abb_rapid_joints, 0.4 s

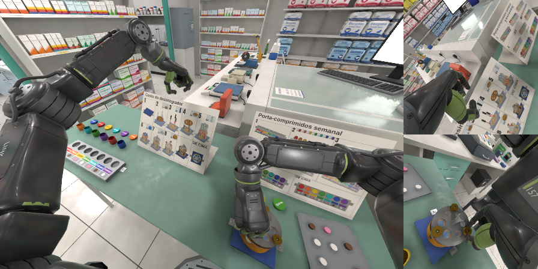R joints 85 27 -89 118 121 -99 -101, 251 -91 115, 0 0 -100, -96 -27 0, 8, tips 13 31 124, 17 63 125, 7 45 69, -10 42 61, -22 41 56. L joints 105 37 -80 63 106 -78 -21, 603 201 321, 0 -1 -100, -64 77 0, 16, tips 17 -25 107, 17 -69 108, 7 -44 74, -10 -41 66, -21 -39 60. Torso joints 455. Base. Camera 107 17 553, 74 14 -65, 19 -98 0
T_ROB_R: MoveAbsJ [84.7,26.6,-88.8,118.1,121.2,-99.3,-100.6], vmax, fine, tool0;
T_ROB_R: g_MoveTo 8.3;
T_ROB_R: Set_thumb [12.5,30.6,124.1];
T_ROB_R: Set_index [16.8,62.7,125.1];
T_ROB_R: Set_middle [6.7,45.2,68.7];
T_ROB_R: Set_ring [-9.8,42.2,61.4];
T_ROB_R: Set_little [-21.7,40.9,56.0];
T_ROB_L: MoveAbsJ [104.9,37.3,-79.7,62.9,106.1,-77.9,-21.5], vmax, fine, tool0;
T_ROB_L: g_MoveTo 16.2;
T_ROB_L: Set_thumb [17.1,-24.9,106.7];
T_ROB_L: Set_index [17.1,-68.7,108.1];
T_ROB_L: Set_middle [6.6,-43.5,73.7];
T_ROB_L: Set_ring [-10.2,-40.6,66.1];
T_ROB_L: Set_little [-21.2,-39.3,59.6];
Set_torso [455.1];
Set_base [0.0,0.0,0.0];

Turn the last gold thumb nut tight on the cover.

T_ROB_R: MoveAbsJ [84.7,26.6,-88.8,118.1,121.1,-99.3,-100.6], vmax, fine, tool0;
T_ROB_R: g_MoveTo 14.6;
T_ROB_R: Set_thumb [16.1,26.3,124.3];
T_ROB_R: Set_index [14.9,68.1,125.1];
T_ROB_R: Set_middle [6.7,45.1,68.4];
T_ROB_R: Set_ring [-9.9,42.2,61.5];
T_ROB_R: Set_little [-21.2,40.9,55.6];
T_ROB_L: g_MoveTo 16.4;
T_ROB_L: Set_thumb [16.4,-24.8,106.9];
T_ROB_L: Set_index [17.0,-67.9,108.1];
T_ROB_L: Set_middle [6.6,-43.8,73.2];
T_ROB_L: Set_ring [-10.3,-40.2,65.7];
T_ROB_L: Set_little [-20.8,-39.4,59.7];
Set_base [-0.1,0.2,0.0];
